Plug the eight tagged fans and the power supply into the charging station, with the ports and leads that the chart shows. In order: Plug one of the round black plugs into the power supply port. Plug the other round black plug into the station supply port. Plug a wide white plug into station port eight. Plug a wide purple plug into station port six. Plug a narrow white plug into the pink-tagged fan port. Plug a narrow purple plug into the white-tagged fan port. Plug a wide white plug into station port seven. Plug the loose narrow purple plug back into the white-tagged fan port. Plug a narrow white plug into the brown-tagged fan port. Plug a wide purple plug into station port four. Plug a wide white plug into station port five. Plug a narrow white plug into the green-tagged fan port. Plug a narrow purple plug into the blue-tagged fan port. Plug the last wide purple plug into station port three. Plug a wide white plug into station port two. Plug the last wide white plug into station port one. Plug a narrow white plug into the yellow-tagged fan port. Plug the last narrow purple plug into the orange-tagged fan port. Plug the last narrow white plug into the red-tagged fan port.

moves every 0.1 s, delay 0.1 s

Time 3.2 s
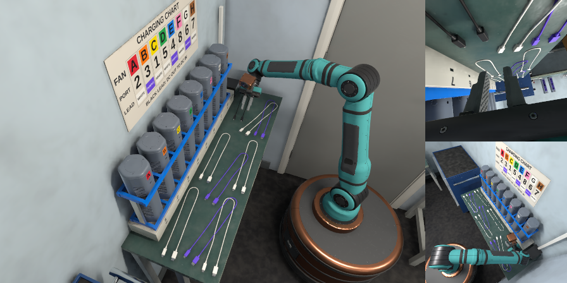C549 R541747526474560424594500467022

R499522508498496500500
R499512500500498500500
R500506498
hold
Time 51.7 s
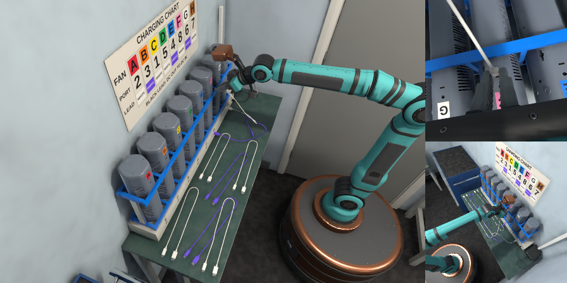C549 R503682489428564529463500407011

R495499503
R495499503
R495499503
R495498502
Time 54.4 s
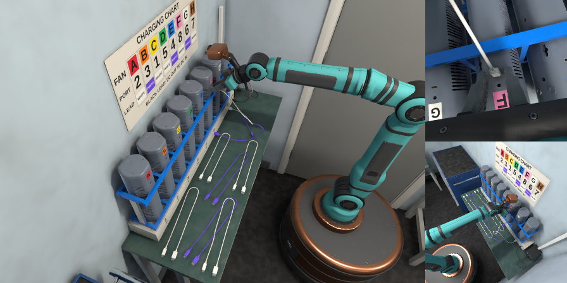C549 R499682491428564528463500407022

R503497500
R510492498
R521487498500497499500
R536484501500493499500
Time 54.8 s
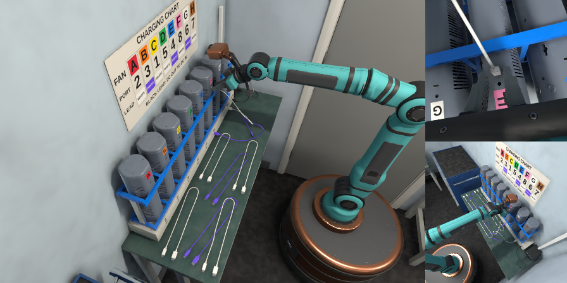C549 R500681491428564528463500407022

R549489507500487498500
R557502514499481497500
R559516519499477496500
R559530523499474496500
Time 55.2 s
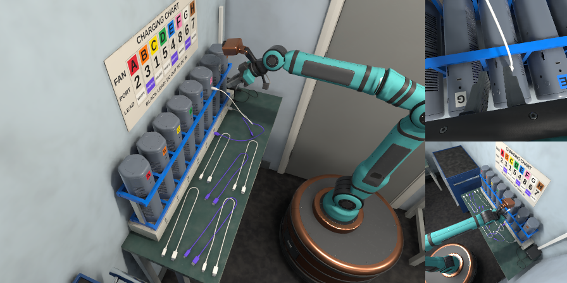C549 R517679494427566515480500402022

R558539523500472496500
R557546523500471497500
R555550521500471497500
R554554521500471498500
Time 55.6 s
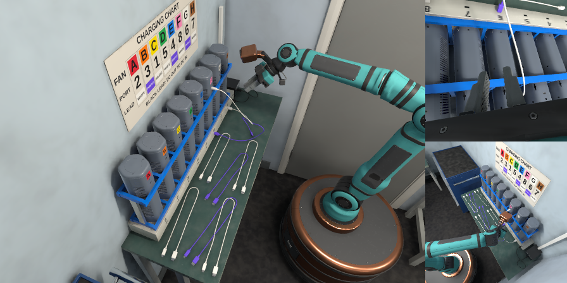C549 R540696503429569488518501402022

R553556520500471497500
R552558520500472498500
R550559519500472498500
R548560518500473498500
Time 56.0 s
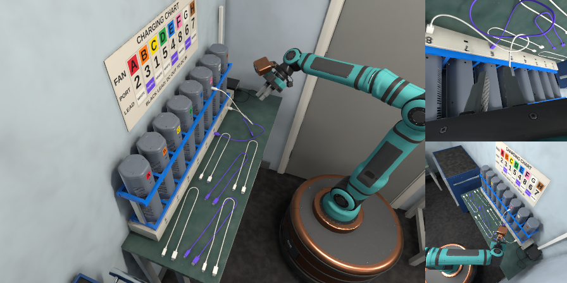C549 R556713509436570468546502411022

R544558517500475498500
R536553514500479498500
R526545511500484498500
R515535507500490498500
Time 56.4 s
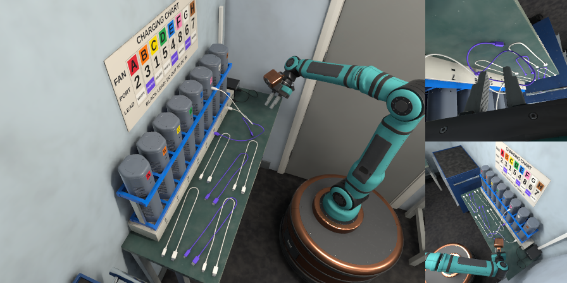C549 R570733515448570451570502428022

R507525504499494498500
R503513502
R501505500500499499500
hold
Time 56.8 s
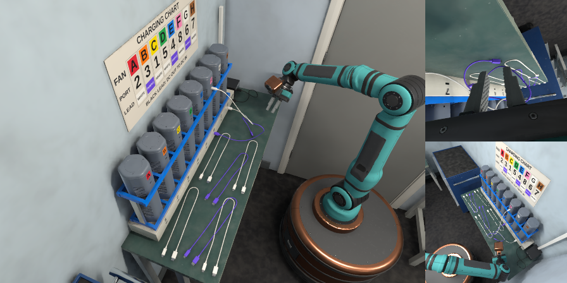C549 R573741517453570447575500434022

hold
hold
R496501498499497500505
R492503495498493501500
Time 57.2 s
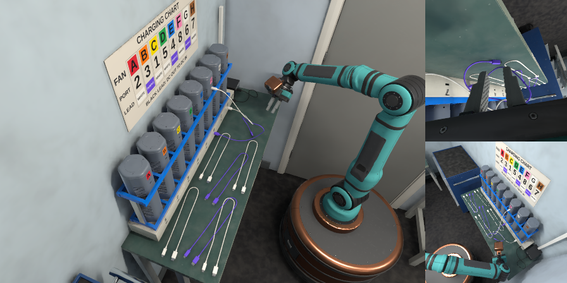C549 R573741517453571447575500434023

R484506492497487501500
R479509488495482501500
R471512483494477501500
R467515479492474501500
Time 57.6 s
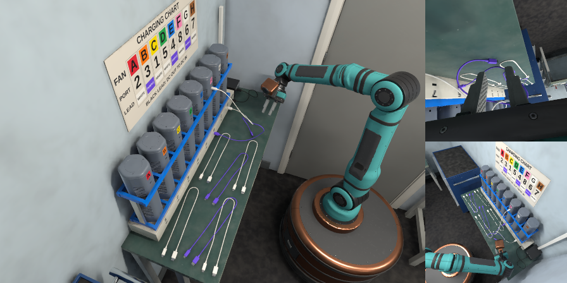C549 R567744514462568437585499447027

R465516476492474501500
R466515475493477501500
R472513475495482501500
R478510477496488500500
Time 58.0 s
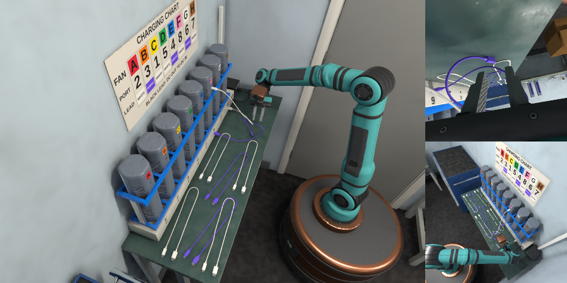C549 R554750505484561422597496478027

R486507481498493500500
R490504486
hold
hold
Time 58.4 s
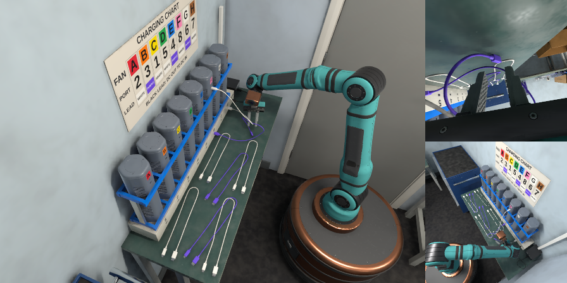C549 R549753500490560420599496484027

R500499499
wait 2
R500505494499499500500
R500511490498498500500
R499515488
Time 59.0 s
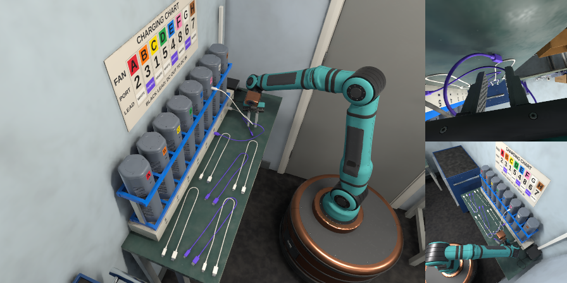C549 R549754499490559420599496484027

R499514489499499500500
R500510491499499500500
R500507493
hold
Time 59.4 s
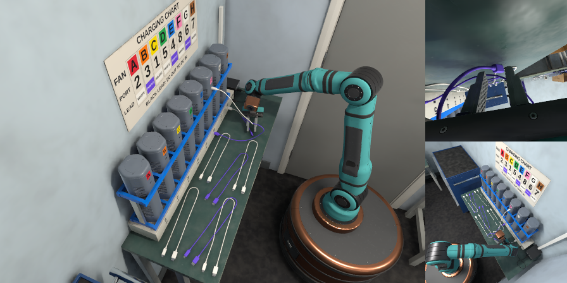C549 R549759496491558419599495486027

R500501498
hold
R500499499500500500496
hold
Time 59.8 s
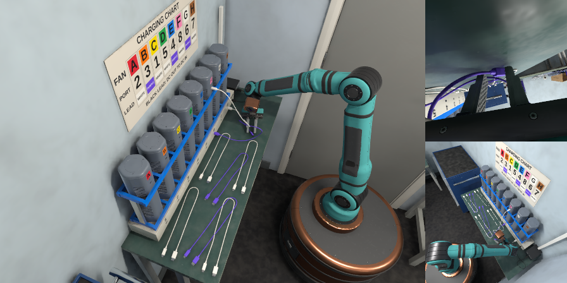C549 R549759495492557419599495486027

R501499499500500500478
R501499499
hold
hold
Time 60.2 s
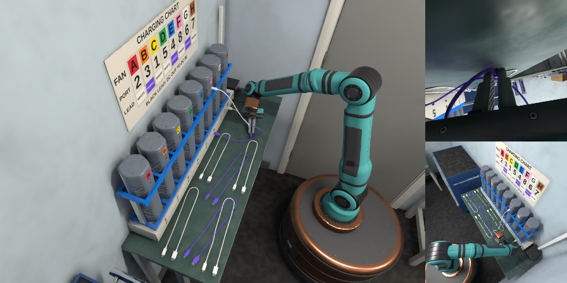C549 R549759495492557418599495486007

hold
hold
hold
R500499499501500500514
R500499499501500500507
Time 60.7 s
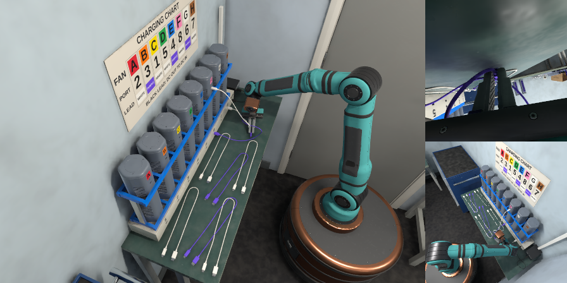C549 R549759495492557418599495486007

hold
hold
hold
hold
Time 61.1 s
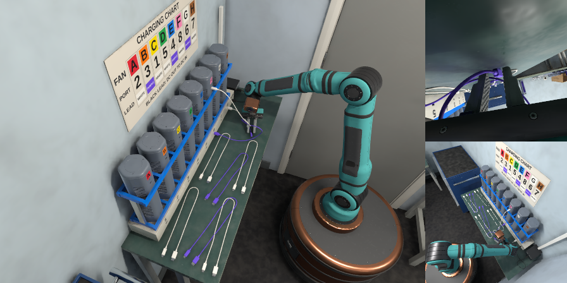C549 R549760495492558419599495486021

hold
hold
R501499498
R500499496
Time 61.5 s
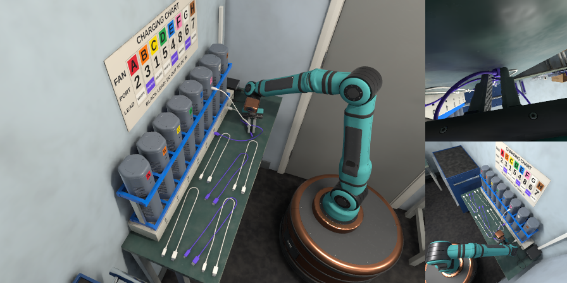C549 R549759495492558419599495486014

R499499493
R499499492
R499499492
hold
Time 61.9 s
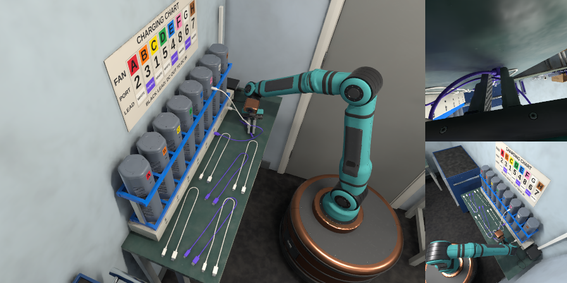C549 R548760493492558419599495486014

hold
hold
R500499500500500500486
hold
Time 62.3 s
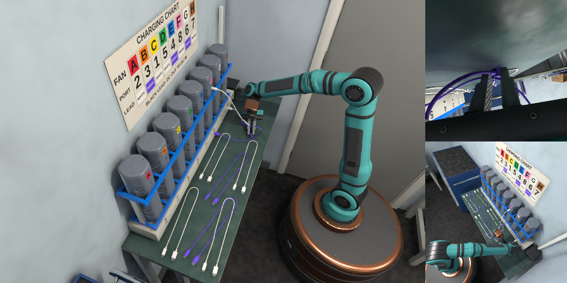C549 R548760492492558419599495486014

hold
R501499499
hold
hold
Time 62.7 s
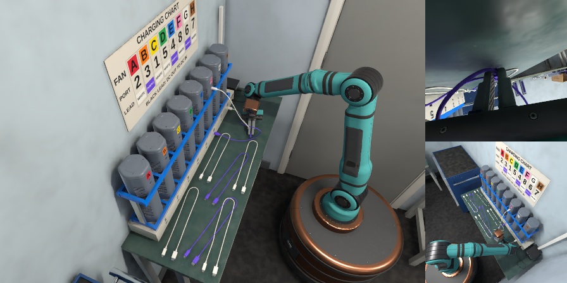C549 R548760492492558419599495486007

hold
hold
hold
R501491500500501500500
R504482503501503498500
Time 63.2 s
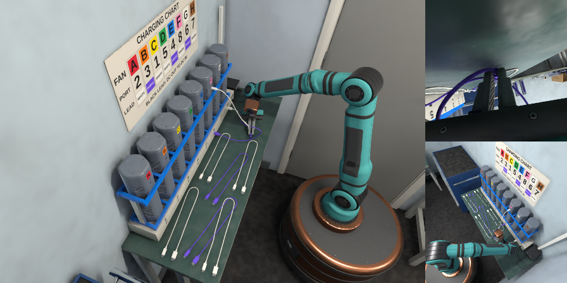C549 R548760492492558419599495486007

R511477511503508494500
R519477520505513490500
R523477526506519485500
R524475527505522482500
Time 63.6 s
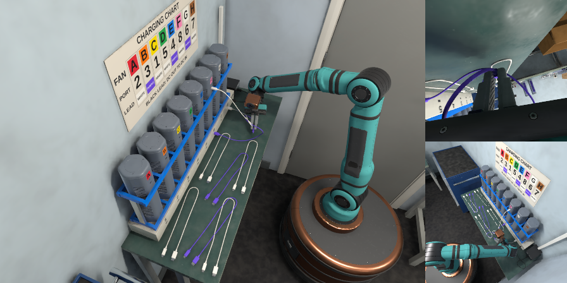C549 R552752497488561422596488475007

R518470523503523480500
R512465519501524480500
R505460515498524480500
R502458512495524480500
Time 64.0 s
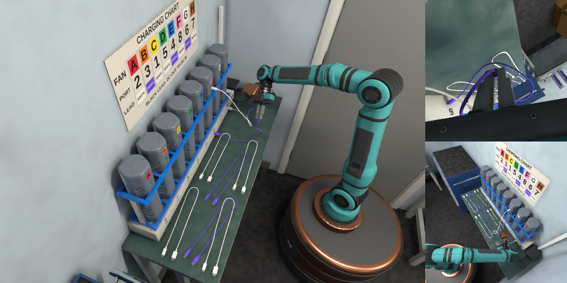C549 R558740506481568429576464446007

R499456509492524482500
R497456508490524483500
R494456506487525485500
R491458504486525486500
